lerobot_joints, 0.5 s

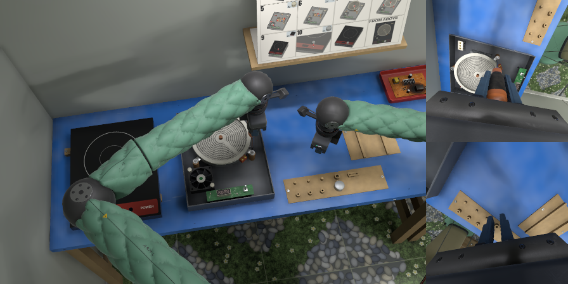R joints 54 41 -68 116 -116 99 20, 657 -121 117, 0 0 -100, 74 -67 0, 14. L joints 81 37 -88 108 82 -89 -26, 731 78 221, 0 0 -100, -99 11 0, 29. Torso joints 767. Base. Camera 105 317 1415, 46 -8 -89, -26 -96 -5
{"right_j1.pos": 54.0, "right_j2.pos": 40.5, "right_j3.pos": -67.8, "right_j4.pos": 115.7, "right_j5.pos": -115.8, "right_j6.pos": 98.6, "right_j7.pos": 19.8, "right_grip.pos": 13, "left_j1.pos": 81.3, "left_j2.pos": 37.0, "left_j3.pos": -87.9, "left_j4.pos": 108.0, "left_j5.pos": 81.7, "left_j6.pos": -88.6, "left_j7.pos": -25.7, "left_grip.pos": 26, "t1.pos": 767.3, "forward.pos": 0.0, "left.pos": 0.0, "turn_left.pos": 0.0}

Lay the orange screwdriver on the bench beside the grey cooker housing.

{"right_j1.pos": 53.9, "right_j2.pos": 40.5, "right_j3.pos": -67.8, "right_j4.pos": 115.7, "right_j5.pos": -115.8, "right_j6.pos": 98.6, "right_j7.pos": 19.8, "right_grip.pos": 13, "left_j1.pos": 79.5, "left_j2.pos": 40.7, "left_j3.pos": -83.8, "left_j4.pos": 109.5, "left_j5.pos": 85.2, "left_j6.pos": -85.8, "left_j7.pos": -13.8, "left_grip.pos": 0, "t1.pos": 767.4, "forward.pos": 0.0, "left.pos": 0.0, "turn_left.pos": 0.0}
